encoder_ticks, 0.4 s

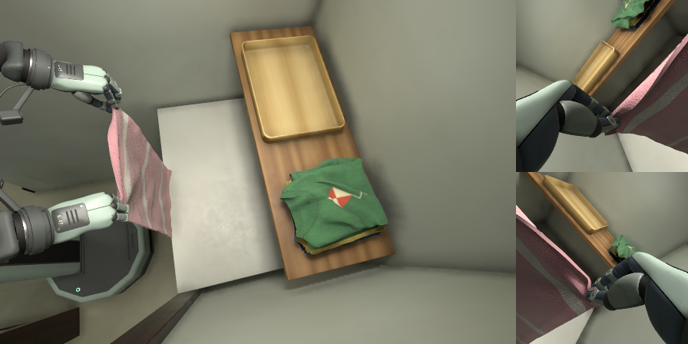R joints 158 13 35 113 25 -3 1, 528 -61 486, 15 16 -98, 98 13 17, 0, tips 13 30 105, 15 42 105, 2 38 106, -11 38 103. L joints 150 30 51 114 58 2 -9, 529 160 483, 16 2 -99, -99 -3 -16, 0, tips 17 -29 106, 14 -42 105, 4 -39 104, -11 -38 103. Torso joints 844. Base. Camera 718 -190 965, 16 29 -94, 97 -22 10
3850,2198,2449,3331,2338,2008,2058,0,13,30,105,15,42,105,2,38,106,-11,38,103,3750,2389,2632,3344,2710,2072,1940,0,17,-29,106,14,-42,105,4,-39,104,-11,-38,103,844,0,0,2048

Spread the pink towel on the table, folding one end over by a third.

3781,2173,2429,3229,2315,1996,2017,0,15,53,96,16,29,100,4,32,102,-11,39,102,3697,2356,2611,3242,2667,2082,1885,0,15,-53,97,16,-30,100,4,-36,103,-11,-38,103,844,0,0,2048
